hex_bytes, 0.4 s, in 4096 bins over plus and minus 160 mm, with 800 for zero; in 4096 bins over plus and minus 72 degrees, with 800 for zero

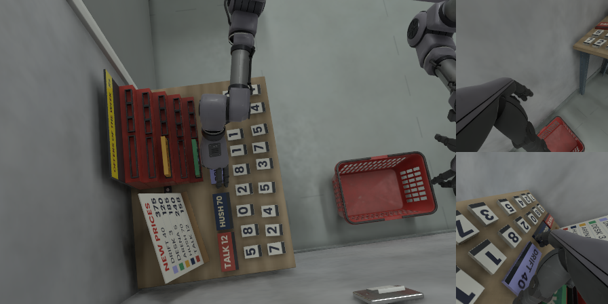R -39 1072 217, -17 99 2, 19 6 -98, 96, tips 15 -7 124, 28 128 112, 5 127 121, -11 33 67, -26 32 63. L 549 914 186, -6 98 18, 3 -18 98, 96, tips 15 12 123, 26 -105 124, 5 -106 125, -16 -106 122, -40 -102 103. Base. Camera 1101, 0 98 22, 100 0 0

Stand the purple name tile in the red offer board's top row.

7F084D81E7E879C808000800800800800800800800800800800800800800800800800800800800800800000800800800800800800800800800800800800800800800800800800
